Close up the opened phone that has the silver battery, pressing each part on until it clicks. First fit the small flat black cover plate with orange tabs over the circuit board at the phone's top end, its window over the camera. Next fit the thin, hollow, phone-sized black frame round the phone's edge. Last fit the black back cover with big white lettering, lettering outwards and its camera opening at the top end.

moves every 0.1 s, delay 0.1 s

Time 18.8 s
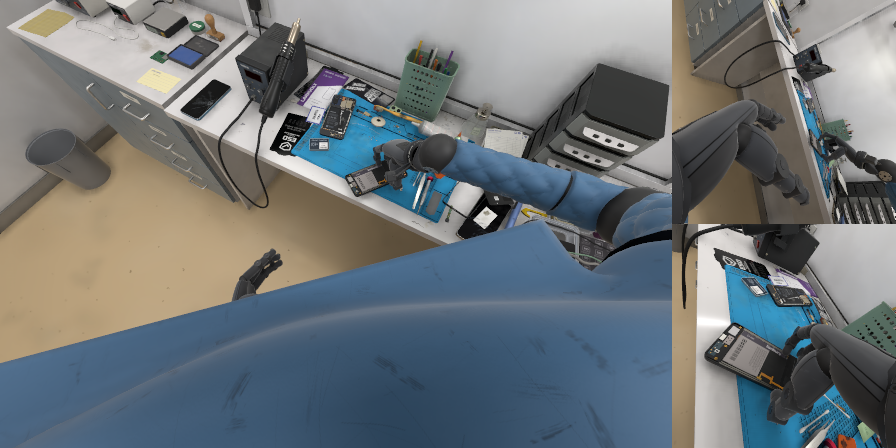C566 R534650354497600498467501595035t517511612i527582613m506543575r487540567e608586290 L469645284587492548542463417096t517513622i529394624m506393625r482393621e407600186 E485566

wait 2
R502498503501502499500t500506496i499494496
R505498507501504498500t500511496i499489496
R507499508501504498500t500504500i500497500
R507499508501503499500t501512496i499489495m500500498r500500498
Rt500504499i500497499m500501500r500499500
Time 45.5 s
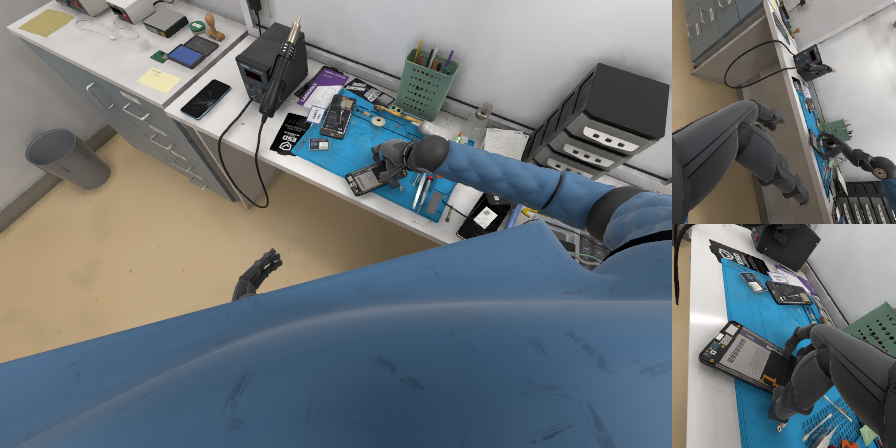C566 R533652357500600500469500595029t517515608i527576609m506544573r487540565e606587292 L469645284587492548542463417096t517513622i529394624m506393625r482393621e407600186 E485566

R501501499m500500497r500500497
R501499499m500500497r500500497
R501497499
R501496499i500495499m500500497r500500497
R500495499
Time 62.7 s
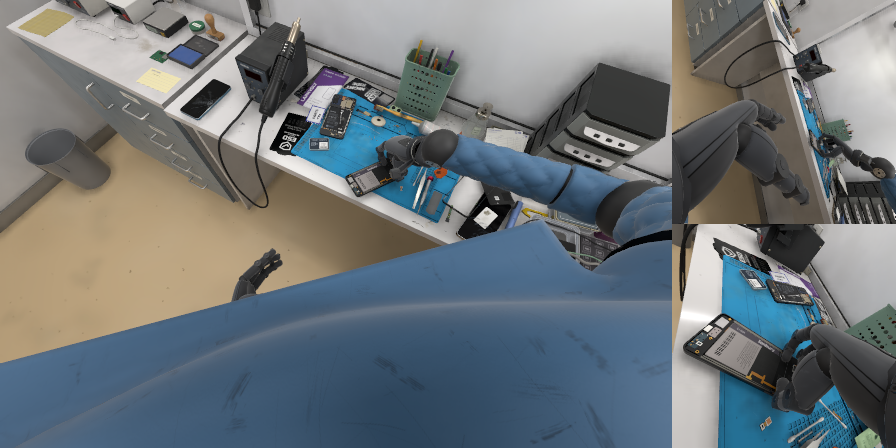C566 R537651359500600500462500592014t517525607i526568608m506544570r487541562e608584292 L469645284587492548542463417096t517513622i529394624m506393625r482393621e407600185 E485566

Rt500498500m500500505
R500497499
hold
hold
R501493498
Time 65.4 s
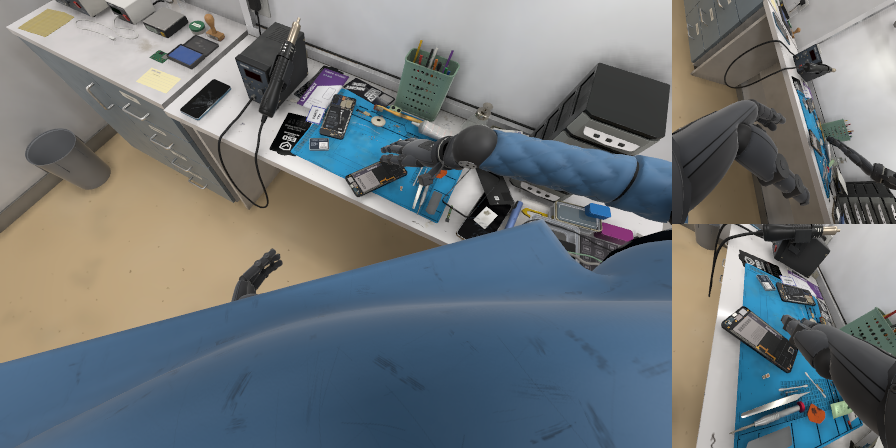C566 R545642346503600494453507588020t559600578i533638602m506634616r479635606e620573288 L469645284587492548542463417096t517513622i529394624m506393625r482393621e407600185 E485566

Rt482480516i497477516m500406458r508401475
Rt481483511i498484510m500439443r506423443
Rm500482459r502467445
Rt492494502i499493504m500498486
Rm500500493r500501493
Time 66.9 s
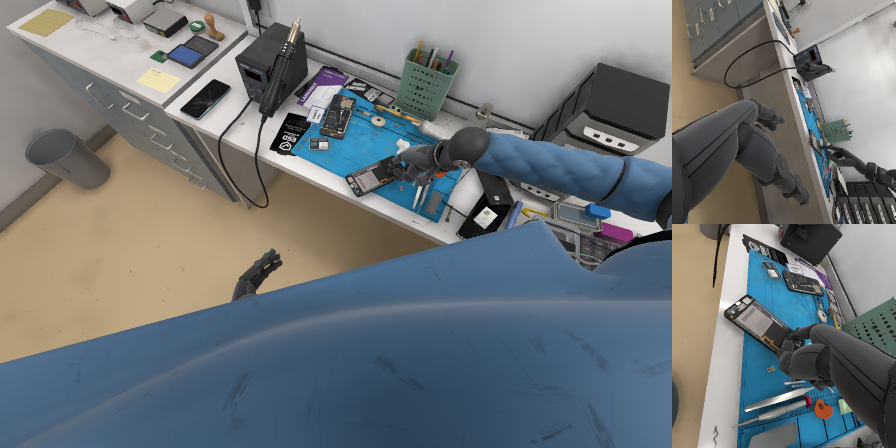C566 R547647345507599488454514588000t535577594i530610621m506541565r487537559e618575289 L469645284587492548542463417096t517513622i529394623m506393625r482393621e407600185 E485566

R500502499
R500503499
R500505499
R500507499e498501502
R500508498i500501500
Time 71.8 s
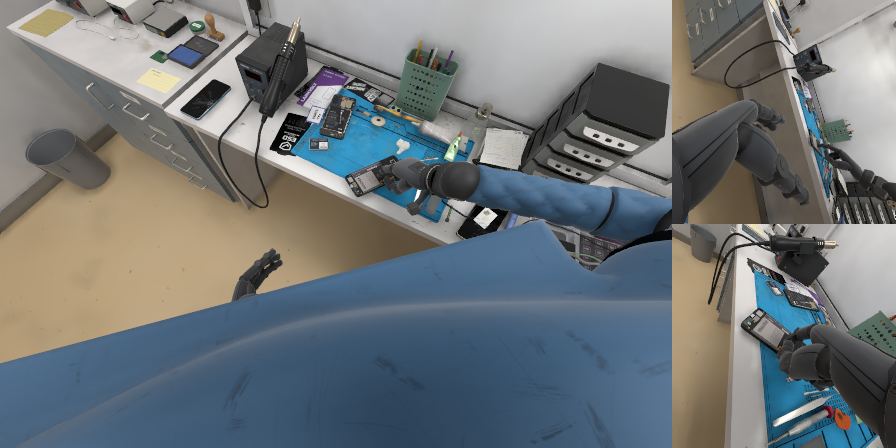C566 R539650341497600505453495588000t535577594i529609621m506541565r487537559e618580283 L469645284587492548542463417096t517513622i529394624m506393625r482393621e407600186 E485566

hold
hold
R500499499
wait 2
R500500499i500501499
R500501499
Ri500500499
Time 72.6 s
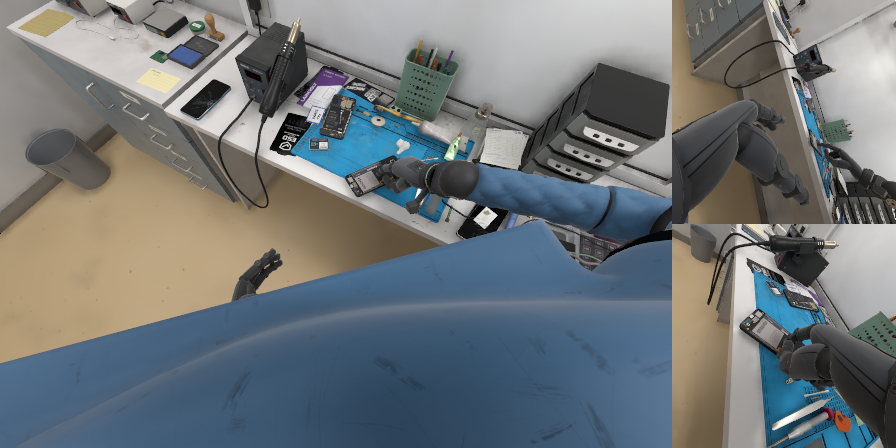C566 R539650342497600505453494588000t535577594i530611620m506541565r487537559e618581283 L469645284587492548542463417096t517513622i529394624m506393625r482393621e407600186 E485566

hold
Ri500499500
Ri500499501
hold
R499499500i500498501
R499499501i500499501
R499500502
R499500502
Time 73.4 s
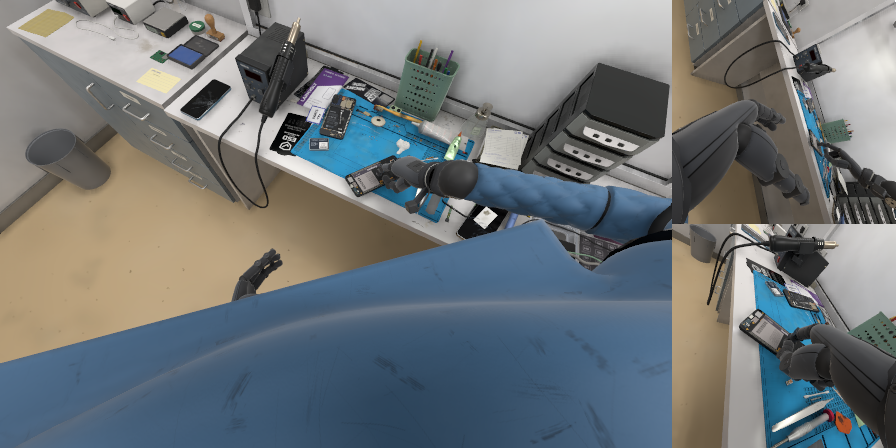C566 R539650343497600505453494588000t535577594i529610621m506541565r487537559e618581283 L469645284587492548542463417096t517513622i529394623m506393625r482393621e407600186 E485566

R499500501
R498500501
R498500502
hold
R499500500i500501499
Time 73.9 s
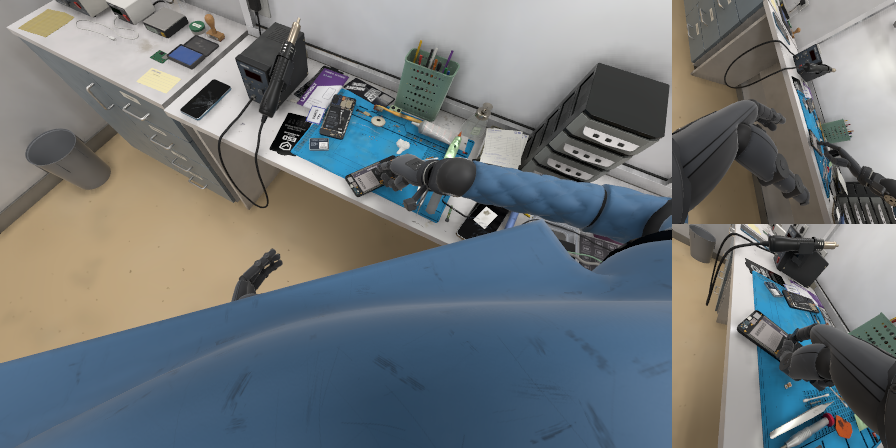C566 R538650344497600505453494588000t535577594i529609621m506541565r487537559e617581284 L468645284587492548542463417096t517513622i529394624m506393625r482393621e407600186 E485566

hold
hold
R500498500
R500496499
R500493499
R499489500
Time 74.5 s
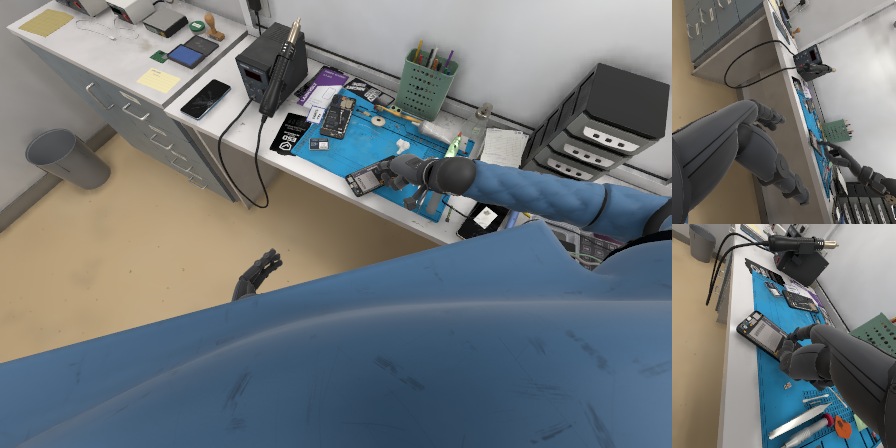C566 R538649344497600505453495588000t535577594i530610620m506541565r487537559e617581284 L469645284587492548542463417096t517513622i529394624m506393625r482393621e407600186 E485566

R499486500
R500484499
R500484499
R500487499
R500493499
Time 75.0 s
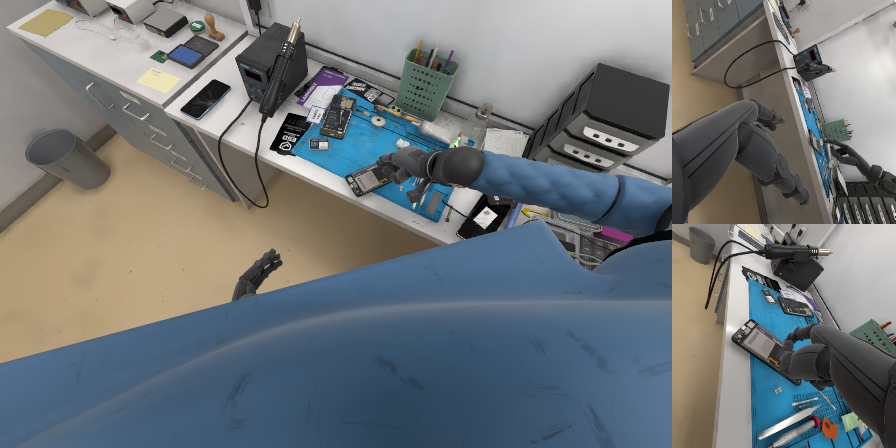C566 R538642344497600505453495588000t535577594i530610620m506541565r487537559e619578285 L469645284587492548542463417096t517513622i529394623m506393625r482393621e407600186 E485566

R500497499
R500498499
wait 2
Rt500493508i500499501
Rt497471524i500498502m500501503r500500501
Rt491442531i500496503m500502507r500501504
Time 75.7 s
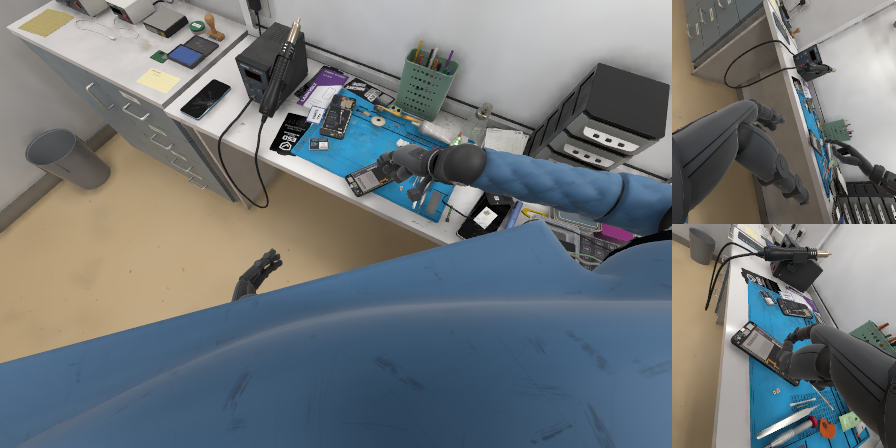C566 R538642344497600505453495588000t535570603i529610621m506541565r487537559e619578285 L469645284587492548542463417096t517513622i529394624m506393625r482393621e407600186 E485566

Rt486427523i499496503m500501507r500501505
Rt484434507m500501506
Rt489458496m500502504r500502504
Rt494481495m500502503r500502503
hold
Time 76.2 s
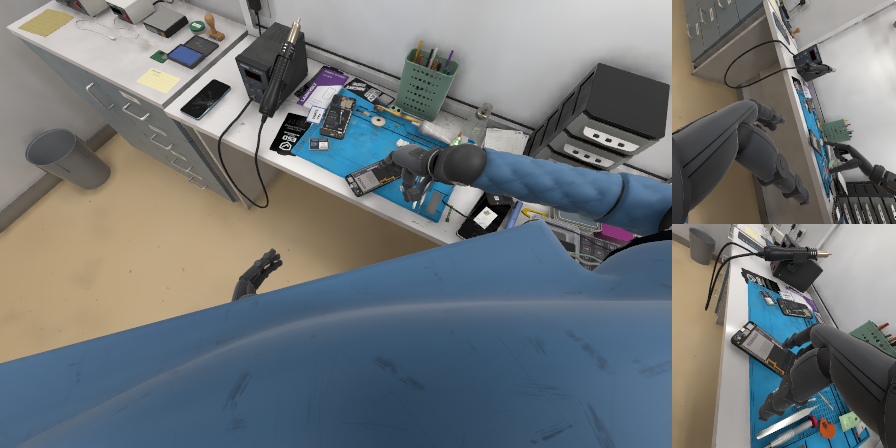C566 R538642344497600505453495588068t518489623i529604624m506543574r487540566e619578285 L469645284587492548542463417096t517513622i529394624m506393625r482393621e407600186 E485566

hold
hold
R499499501500497500500t499510502i499496501
R498500502500494499500t499515501i499490501
R498500504500491499500t500517496i499489500
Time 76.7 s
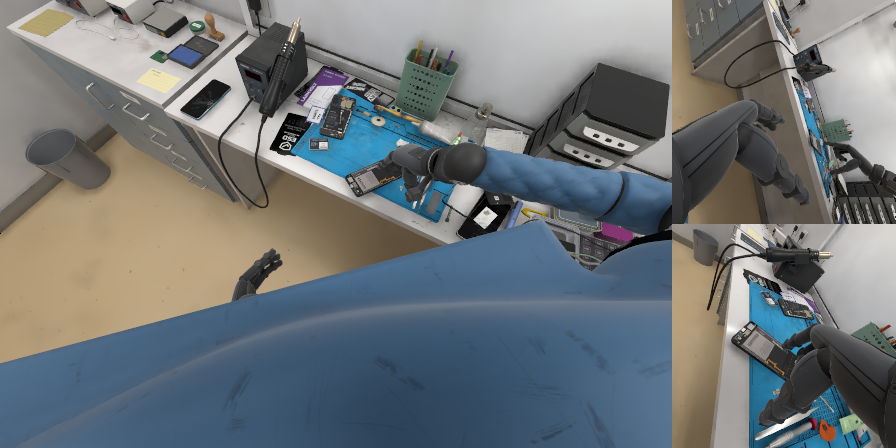C566 R538642344498600505449495586060t517495623i528599626m506544575r487540567e619577286 L469645284587492548542463417096t517513622i529394624m506393625r482393621e407600186 E485566

R497500504500487499500t500513493i499491499
R497500505499484499500t500512486i499492494
R496501505499483498500t500508490i499489487
R496501506500482498500i499488485
R496501505499481498500t500502500i499493495
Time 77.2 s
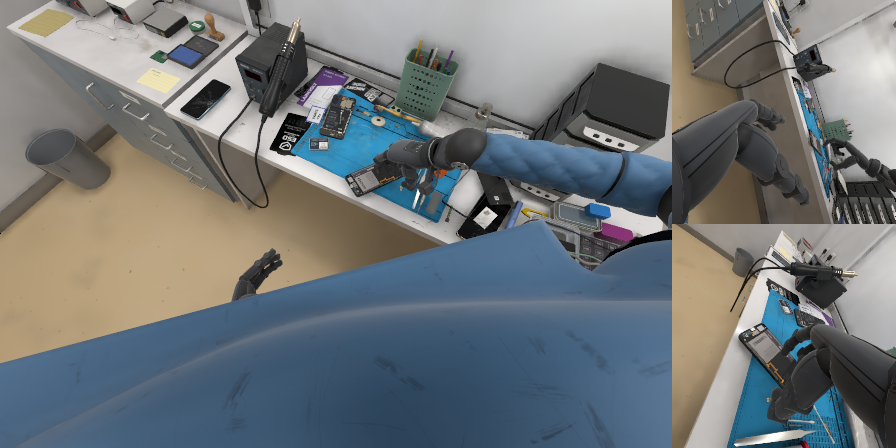C566 R536643348500600503426498568032t517513610i527580614m506544575r487540567e618573292 L468645284587492548542463417096t517513622i529394624m506393625r482393621e407600186 E485566

R496500506499481498500t501513496i499490501m500500498r500500498
R496500506500481498500t500501500i500500499m500500499r500500501e493490517
R496501505500481498500t501509498i500491494m500500498r500500498
R496501505499482498500t500494499i501507498m500500501r500500501
R495501505499482498500i501504498
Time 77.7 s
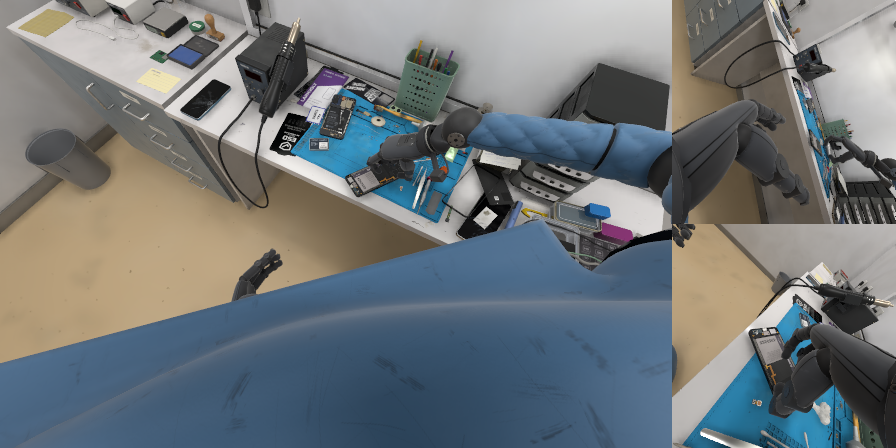C566 R534644351503600502407502538021t518521609i526572610m506544573r487540566e614569301 L469645284587492548542463417096t517513622i529394623m506393625r482393621e407600185 E485566

R496500506500481498500
R496501505499481498500i500501498
R496501505499481498500
R496500506500481498500
R496500506500482498500
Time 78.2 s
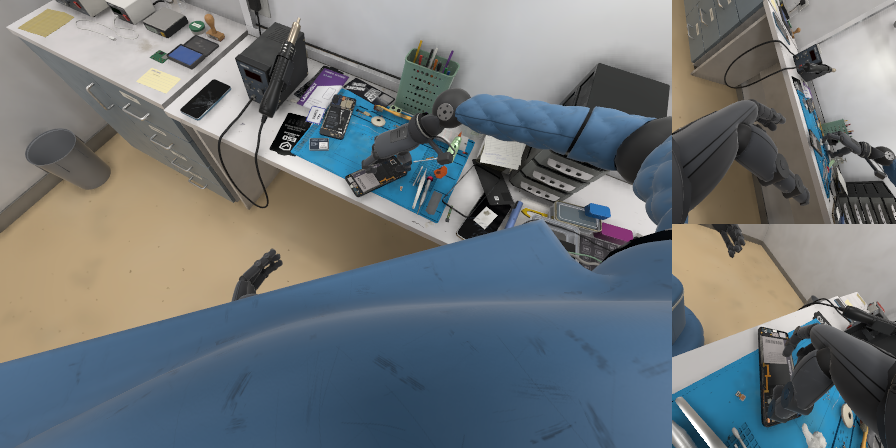C566 R532646355506600503400506503029t518515608i527578609m506544575r487540567e606570307 L469645284587492548542463417096t517513622i529394623m506393625r482393621e407600185 E485566

R496501506499482498500
R496501505499481498500
R496500506500481498500
R496501505500482498500
R496501505500484498500
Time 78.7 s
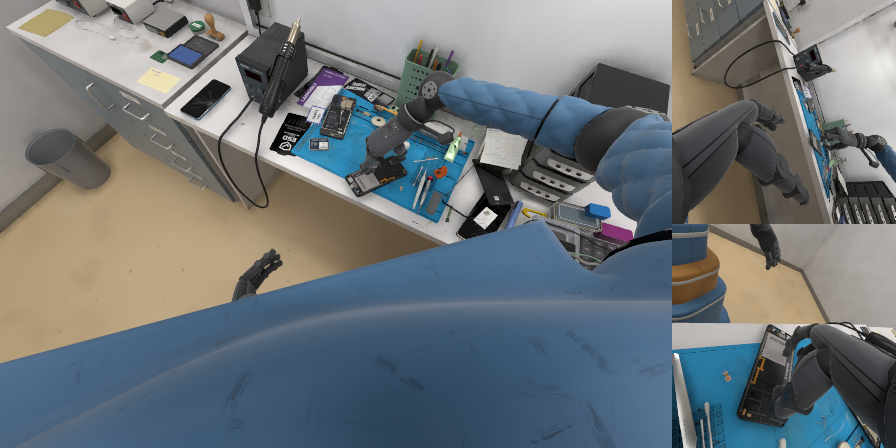C566 R530647358508600504406509468029t518515608i527578609m506544575r487540567e595572314 L469645284587492548542463417096t517513622i529394624m506393625r482393621e407600185 E485566

R497501504500487498500
R498499503500491499500
R499499502500494499500
hold
R500499499500499500500
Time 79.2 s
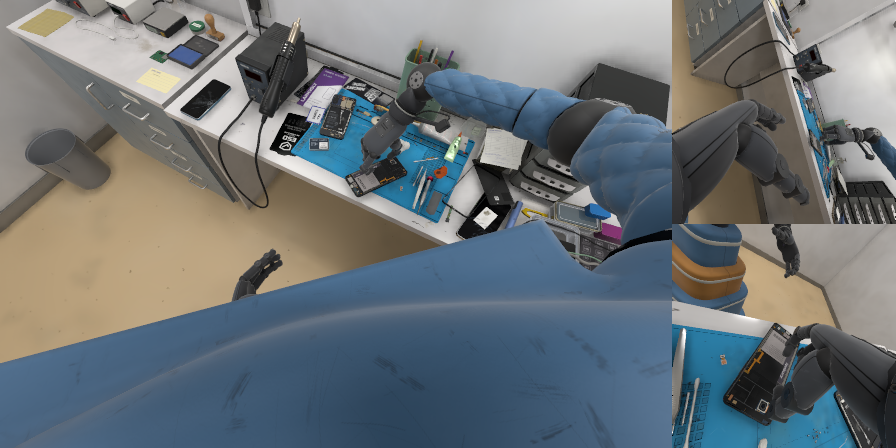C566 R529647360509599505412511454029t518515608i527578609m506544575r487540567e588573317 L469645284587492548542463417096t517513622i529394624m506393625r482393621e407600185 E485566

R500499499
hold
hold
R501502497
R503505496
R503506497
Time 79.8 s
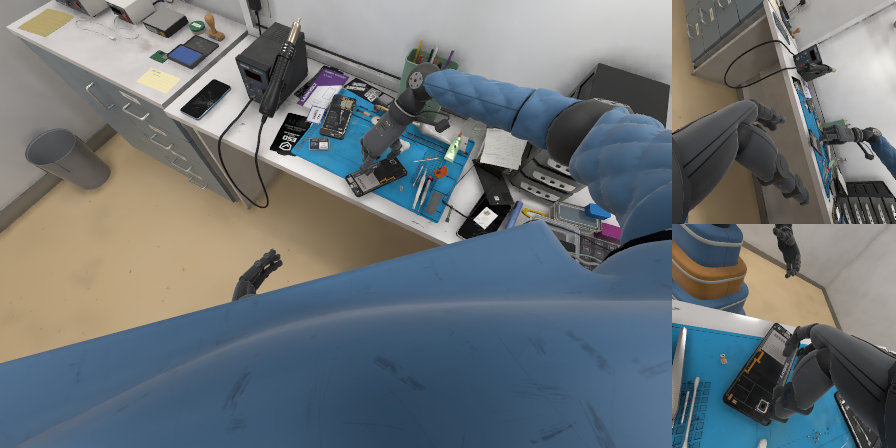C566 R529648359509599505412510453029t518515608i527578609m506544575r487540567e589573316 L469645284587492548542463417096t517513622i529394624m506393625r482393621e407600185 E485566

R501506498
R500504498
R500502499
R500502499
R499502499
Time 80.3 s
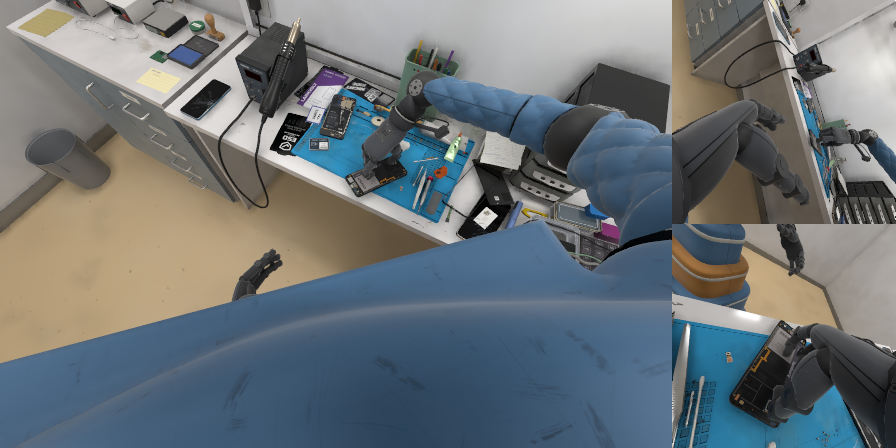C566 R530651359509599505412510453029t518515608i527578609m506544575r487540567e588574316 L469645284587492548542463417096t517513622i529394624m506393625r482393621e407600185 E485566

hold
hold
R502500500
R503500501i500501501
R503500501
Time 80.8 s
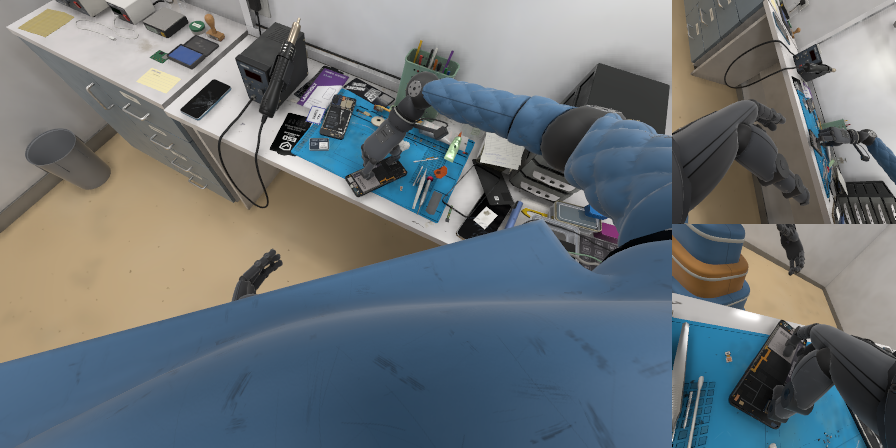C566 R530652359509600505412510453029t518515608i527577608m506544575r487540567e588575316 L469645284587492548542463417096t517513622i529394623m506393625r482393621e407600185 E485566

R503500501
R503500501i500500501
R503500501
R502501502i500500501
R501501503
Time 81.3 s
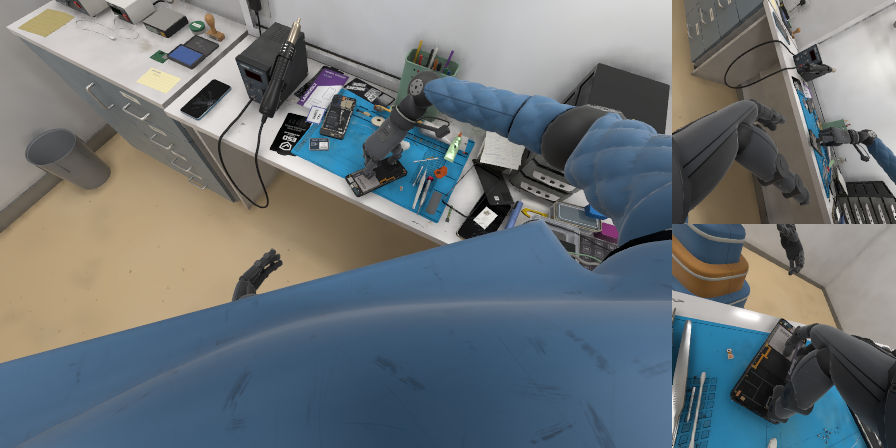C566 R530652360508600504412509453030t518515608i527578609m506544575r487540567e587575316 L469645284587492548542463417096t517513622i529394623m506393625r482393621e407600186 E485566

R501501503i500499501
R501501503
Ri500499501
hold
hold
